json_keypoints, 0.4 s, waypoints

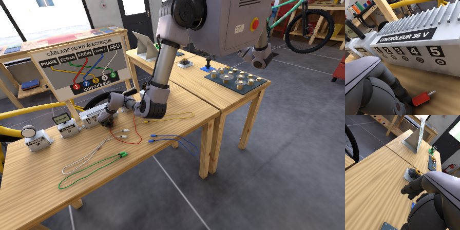R 400 -330 214, 0 2 -100, 100 0 0, 96, tips 15 -12 123, 26 105 124, 5 106 125, -16 106 122, -40 102 103. L 377 544 16, 2 -1 -100, -59 -81 0, 0, tips 14 -37 126, 21 -51 126, 5 -50 126, -12 -43 56, -28 -40 51. Base. Camera -485 603 672, 66 -41 -63, -57 -82 -7
{"right": {"points": [400.4, -332.9, 334.0, 342.0, -329.8, 214.3, 458.0, -330.1, 213.9], "thumb": [15.0, -12.0, 123.1], "index": [25.9, 105.4, 124.4], "middle": [5.0, 106.3, 125.3], "ring": [-16.1, 106.2, 121.7], "little": [-39.7, 102.0, 103.2]}, "left": {"points": [374.9, 545.9, 136.1, 370.9, 536.2, 16.2, 382.7, 552.4, 16.1], "thumb": [14.2, -36.6, 125.6], "index": [20.7, -50.9, 125.8], "middle": [5.0, -49.9, 125.6], "ring": [-11.8, -42.7, 56.0], "little": [-27.8, -40.2, 50.7]}, "base": [0.0, 0.0, 0.000]}

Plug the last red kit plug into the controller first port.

{"right": {"points": [400.4, -333.1, 334.1, 342.0, -330.1, 214.3, 458.0, -330.5, 213.9]}, "left": {"points": [375.0, 545.3, 135.7, 371.0, 535.6, 15.8, 382.7, 551.7, 15.8], "thumb": [15.1, -46.8, 122.7], "index": [20.7, -45.7, 123.9], "middle": [5.0, -47.0, 124.2], "ring": [-11.7, -41.7, 58.5], "little": [-27.6, -38.7, 53.8]}}
